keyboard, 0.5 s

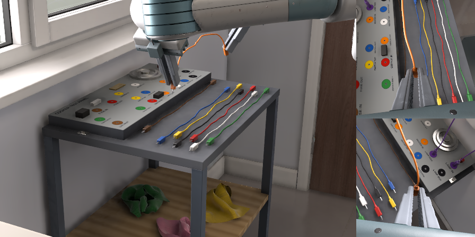R 170 486 1888, -52 84 -13, -41 -11 90, 11. L -10 486 1530, 21 87 44, 90 0 -44, 11. Base. Camera 1394, 0 36 93, 100 -1 0

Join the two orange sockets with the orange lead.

R> a102 f14 s49 k8 e5 j9 x11 L> a5 f10 w98 i11 l5 x11
